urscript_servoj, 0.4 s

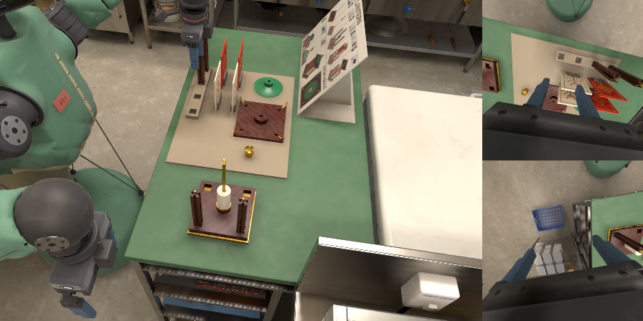R joints 23 119 -5 110 122 -98 15, 494 -626 276, 0 0 -100, 0 100 0, 110. L joints 121 34 -89 117 120 -94 80, 562 21 229, 1 0 -100, 7 100 0, 51. Torso joints 474. Base. Camera 718 -836 896, -1 61 -80, 100 7 4
servoj([0.4035, 2.0701, -0.0894, 1.9143, 2.1256, -1.7190, 0.2614]) # right
rq_move(0) # right
servoj([2.1079, 0.5982, -1.5545, 2.0454, 2.0998, -1.6381, 1.3969]) # left
rq_move(138) # left
set_torso([0.474])
set_base([0.000, 0.000, 0.0000])

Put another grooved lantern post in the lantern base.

servoj([0.4027, 2.0691, -0.0907, 1.9129, 2.1239, -1.7191, 0.2597]) # right
servoj([2.1141, 0.7910, -1.5498, 2.1264, 2.1114, -1.7027, 1.3123]) # left
